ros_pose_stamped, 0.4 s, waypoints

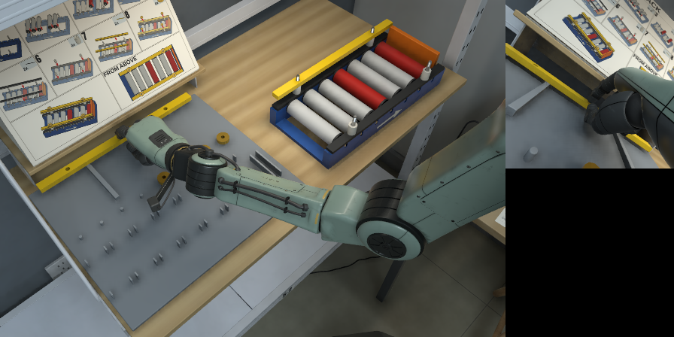R 512 553 20, 44 32 -84, 68 49 55, 0, tips 26 77 133, 27 112 151, 8 52 90, -14 49 80. Base. Camera -195 378 855, 60 -7 -80, -12 -99 -1
pose: {position: {x: 0.5118, y: 0.5527, z: 0.0197}, orientation: {x: 0.436, y: 0.854, z: 0.254, w: 0.129}}
gripper: {position: 0.0000}
thumb: {thumb_x: 0.0264, thumb_y: 0.0772, thumb_z: 0.1328}
index: {index_x: 0.0269, index_y: 0.1122, index_z: 0.1509}
middle: {middle_x: 0.0083, middle_y: 0.0525, middle_z: 0.0896}
ring: {ring_x: -0.0136, ring_y: 0.0487, ring_z: 0.0797}
base: {forward: 0.0000, left: 0.0000, turn_left: 0.000}

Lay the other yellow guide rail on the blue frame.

pose: {position: {x: 0.5133, y: 0.5546, z: 0.0164}, orientation: {x: 0.430, y: 0.851, z: 0.269, w: 0.136}}
thumb: {thumb_x: 0.0244, thumb_y: 0.0752, thumb_z: 0.1338}
index: {index_x: 0.0269, index_y: 0.1162, index_z: 0.1499}
middle: {middle_x: 0.0082, middle_y: 0.0524, middle_z: 0.0896}
ring: {ring_x: -0.0136, ring_y: 0.0487, ring_z: 0.0798}
base: {forward: 0.0000, left: -0.0001, turn_left: 0.000}
